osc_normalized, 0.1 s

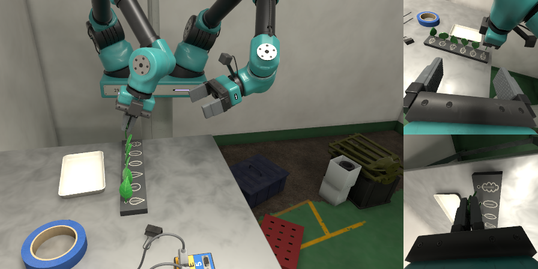R 657 -77 85, 3 -37 -93, -8 93 -37, 5. L 681 128 164, 23 -91 -34, -97 -24 0, 94. Camera 1424 16 504, -85 14 -51, 13 99 5

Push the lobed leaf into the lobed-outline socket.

[0.004, 0.000, -0.016, 0.000, 0.000, 0.000, 1.00, 0.003, 0.005, -0.001, 0.000, 0.000, 0.000, -1.00]
